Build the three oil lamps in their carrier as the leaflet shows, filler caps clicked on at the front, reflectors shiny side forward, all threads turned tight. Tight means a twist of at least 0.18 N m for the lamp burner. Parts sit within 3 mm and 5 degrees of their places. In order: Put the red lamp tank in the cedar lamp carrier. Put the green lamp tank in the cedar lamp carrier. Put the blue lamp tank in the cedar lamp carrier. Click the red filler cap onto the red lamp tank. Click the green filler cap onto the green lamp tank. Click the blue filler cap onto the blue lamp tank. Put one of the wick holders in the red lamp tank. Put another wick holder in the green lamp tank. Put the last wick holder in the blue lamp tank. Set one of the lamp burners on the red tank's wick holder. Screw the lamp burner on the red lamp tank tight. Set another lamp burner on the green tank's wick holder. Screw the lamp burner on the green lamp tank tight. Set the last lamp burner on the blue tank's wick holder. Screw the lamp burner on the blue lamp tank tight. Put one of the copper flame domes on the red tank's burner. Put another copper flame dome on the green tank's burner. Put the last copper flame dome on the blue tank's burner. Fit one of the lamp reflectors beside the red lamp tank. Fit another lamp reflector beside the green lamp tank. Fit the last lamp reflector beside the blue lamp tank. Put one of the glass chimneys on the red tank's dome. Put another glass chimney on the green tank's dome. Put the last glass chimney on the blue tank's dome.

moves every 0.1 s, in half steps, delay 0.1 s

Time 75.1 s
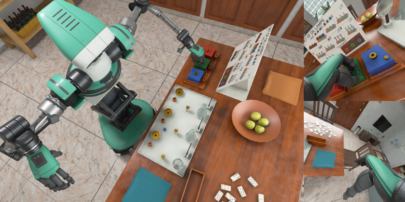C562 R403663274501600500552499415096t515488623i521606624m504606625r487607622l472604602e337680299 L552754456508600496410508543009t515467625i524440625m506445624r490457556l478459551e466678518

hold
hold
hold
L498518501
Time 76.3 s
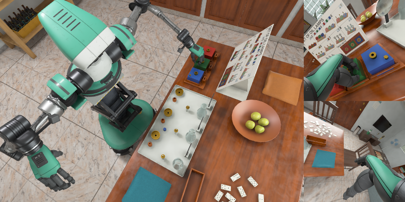C562 R404663274500600500552500415096t515488623i521606624m504606625r487607622l472604602e337680299 L552753456506600497410507544009t516466624i524439626m506445625r490457556l478459551e466678518

L500500500m500506497
hold
hold
L500490500
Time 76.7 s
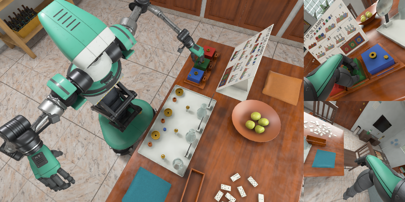C562 R404663274500600500552500415096t515488623i521606624m504606625r487607622l472604602e337680299 L552753456506600497410506544009t516466624i524439625m506445625r490457556l478459551e466678518

L500482500
L500478500
L500480500
L500486500
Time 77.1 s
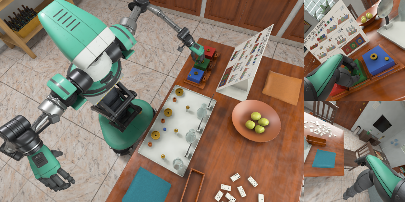C562 R404663274500600500552500415096t515488623i521606624m504606625r487607622l472604602e337680299 L552749456506600497410507544009t516466624i524439625m506445625r490457556l478459551e465677518

L500494500
hold
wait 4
L500506500
L500514500
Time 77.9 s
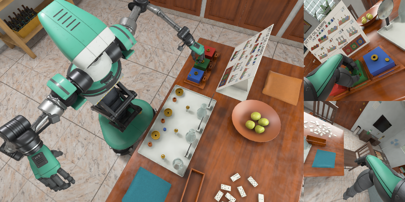C562 R404663274500600500552500415096t515488623i521606624m504606625r487607622l472604602e337680299 L552749456506600497410507544009t516466624i524439625m506445625r490457556l478459551e465677518

L500516500t500485495
L500512500
L500508500
L498508501
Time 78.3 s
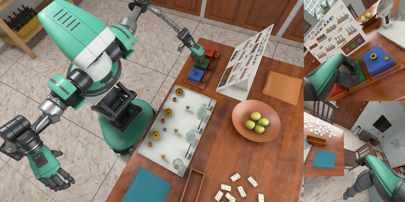C562 R404663274500600500552500415096t515488623i521606624m504606625r487607622l472604602e337680299 L552752456506600497410506544009t516466624i524439625m506445625r490457556l478459551e466677518

L499510503
L501510502
L500512500
L499512498
